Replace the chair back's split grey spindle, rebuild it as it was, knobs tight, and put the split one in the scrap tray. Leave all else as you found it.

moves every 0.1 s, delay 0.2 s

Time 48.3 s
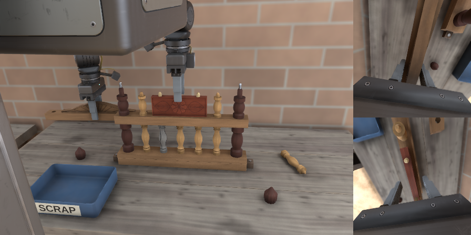C524 R499568437500600500512500599055e546470409 L424597474502600500487500401036e390483443

R500527501 L492535502
R499520499501500500460 L497528500
R500511498501500500460 L500522499
R501504499500500500460 L501516500e514523489
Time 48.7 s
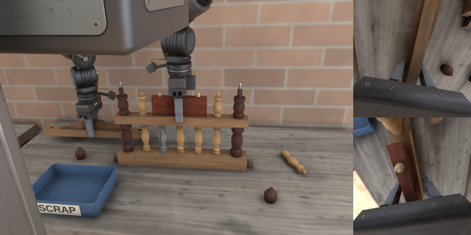C524 R499582438500600500513500599055e542481408 L418614476501600500487500401036e395498438

R501500500500500500462 L501508500
hold
L500500500
hold
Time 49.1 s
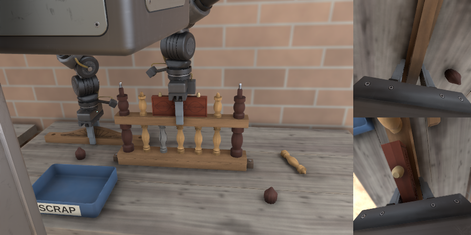C524 R499584437500600500513500599036e542483408 L419620476500600500487500401036e400507433

hold
hold
hold
L500501499500500500519
hold
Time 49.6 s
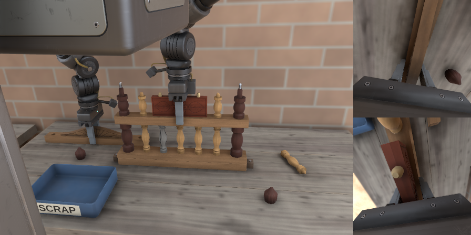C524 R499584437500600500513500599036e542483408 L419620476500600500487500401036e400507433

hold
hold
hold
hold
R500498500 L500495500
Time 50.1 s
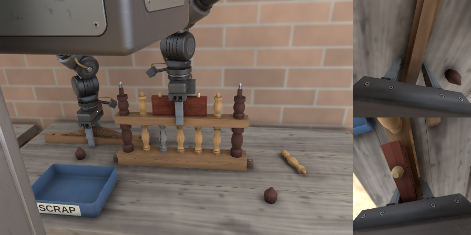C524 R499584437500600500513500599036e542483408 L419620476500600500487500401055e400507433

R500494500 L500486500
R500487500 L500476501
R500481500 L500467500
R500477499 L500467499500502499500
R500472499 L500473498500507498500
